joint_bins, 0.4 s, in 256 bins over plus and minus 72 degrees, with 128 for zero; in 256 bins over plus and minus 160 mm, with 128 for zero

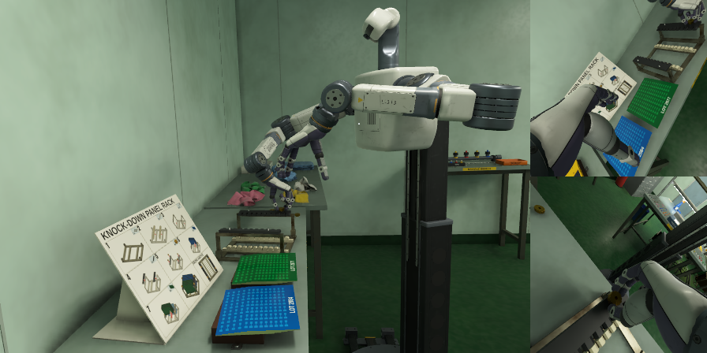R joints 66 45 -95 94 98 -94 -132, 389 -244 952, 0 -1 -100, -100 -2 0, 21, tips 15 29 124, 23 65 125, 6 64 125, -10 40 65, -21 39 59. L joints 55 77 -51 116 96 -61 -17, 477 295 1174, 0 -1 -100, -64 77 0, 96, tips 15 12 123, 21 -106 124, 4 -106 125, -13 -107 122, -28 -104 102. Torso joints 871. Base. Camera 816 1234 1336, -24 -96 -16, -97 25 -5

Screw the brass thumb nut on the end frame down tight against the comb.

117 147 139 133 144 164 178 8 130 141 121 127 121 125 127 121 125 128 128 126 129 128 126 128 128 128 128 128 128 128 255 128 128 128 128 128 128 128 128 128 128 128 128 128 128 128 128 128 128 128
